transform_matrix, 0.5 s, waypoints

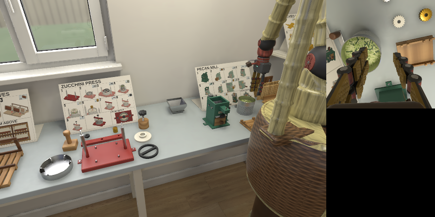R 523 -148 177, 1 1 -100, -100 10 -1, 46. Base. Camera -458 631 690, 86 -18 -48, -22 -98 -4
matrix: -0.096 -0.995 0.007 0.523 -0.995 0.096 0.009 -0.148 -0.009 -0.006 -1.000 0.177; gripper: 0.046
base: 0.000 0.000 0.000

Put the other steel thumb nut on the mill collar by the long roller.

matrix: 0.213 -0.977 -0.001 0.491 -0.977 -0.213 -0.004 -0.259 0.003 0.001 -1.000 0.129
